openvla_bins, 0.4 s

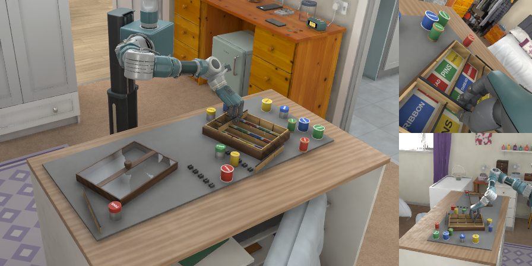R 136 -56 1845, 3 89 46, 80 26 -54, 0, tips 14 39 124, 23 53 125, 6 52 125, -10 43 56, -22 42 51. Base. Camera 1913, 4 -85 -52

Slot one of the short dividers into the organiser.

126 134 131 130 129 129 0 128 128 128 128 128 128 128 128 128 128 128 128 128 128 128 128 128 128
